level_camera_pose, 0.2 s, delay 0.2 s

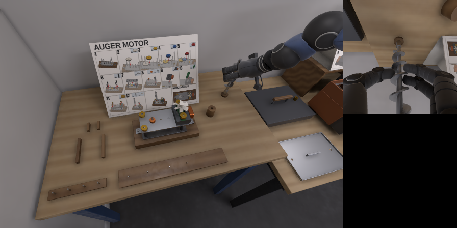R 292 469 577, -21 78 58, -97 -8 -24, 16, tips 0 -22 159, 15 16 160, -15 17 160. Base. Camera 588, 3 80 60, 100 -4 0
R573617394479578558403492476016t500500500i500500500m500500500 B500500500

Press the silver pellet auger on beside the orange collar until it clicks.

R573617394479578558403492476003t500506500i500492500m500492500
